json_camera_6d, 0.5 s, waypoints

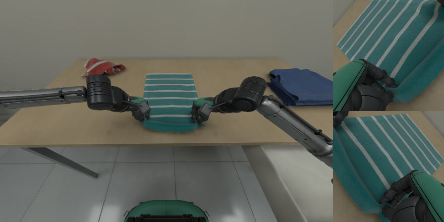R 128 41 450, -1 72 69, -42 -63 65, 0, tips 14 44 122, 23 57 126, 4 60 127, -13 51 122, -28 53 109. L -99 37 453, -1 72 69, -38 64 -67, 0, tips 16 -52 120, 27 -61 127, 4 -47 122, -12 -50 122, -28 -52 109. Base. Head 0 35. Camera 1197, 0 -66 -75
{"right": {"position": [0.128, 0.041, 0.450], "rotation": [-0.907, 0.287, -0.310, -0.422, -0.630, 0.652], "gripper": 0.000, "thumb": [0.014, 0.044, 0.122], "index": [0.023, 0.057, 0.126], "middle": [0.004, 0.060, 0.127], "ring": [-0.013, 0.051, 0.122], "little": [-0.028, 0.053, 0.109]}, "left": {"position": [-0.099, 0.037, 0.453], "rotation": [0.926, 0.265, -0.268, -0.377, 0.638, -0.671], "gripper": 0.000, "thumb": [0.016, -0.052, 0.120], "index": [0.027, -0.061, 0.127], "middle": [0.004, -0.047, 0.122], "ring": [-0.012, -0.050, 0.122], "little": [-0.028, -0.052, 0.109]}, "base": [0.000, 0.000, 0.000], "head": [0.000, 0.612]}

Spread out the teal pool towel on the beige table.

{"right": {"position": [0.128, 0.041, 0.450], "rotation": [-0.907, 0.286, -0.310, -0.422, -0.629, 0.653], "gripper": 0.012, "thumb": [0.015, 0.030, 0.125], "index": [0.020, 0.060, 0.125], "middle": [0.004, 0.059, 0.125], "ring": [-0.013, 0.060, 0.122], "little": [-0.027, 0.062, 0.109]}, "left": {"position": [-0.099, 0.037, 0.453], "rotation": [0.926, 0.265, -0.269, -0.378, 0.638, -0.671], "gripper": 0.017, "thumb": [0.015, -0.024, 0.125], "index": [0.019, -0.058, 0.124], "middle": [0.004, -0.062, 0.126], "ring": [-0.012, -0.061, 0.122], "little": [-0.028, -0.063, 0.109]}, "base": [0.000, 0.000, 0.000], "head": [0.000, 0.612]}
